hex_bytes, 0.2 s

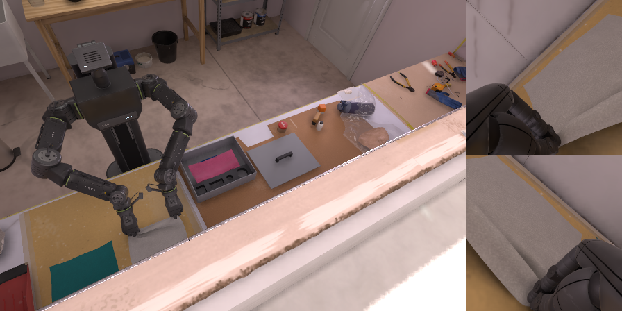R -340 1233 414, 4 100 -1, 36 -3 -93, 0, tips 13 37 104, 19 39 104, 2 40 105, -11 38 103, -23 40 92. L -187 1185 474, -3 100 -2, -41 1 91, 0, tips 13 -37 104, 18 -40 105, 6 -44 107, -11 -38 103, -23 -39 92. Base. Camera 1248, 6 83 56, 100 -7 0

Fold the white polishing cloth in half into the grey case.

8058127C4800800800FFF800800800800800800800800800800800800800800800800800800800800800FFF800800800800800800800800800800800800800800800800800800
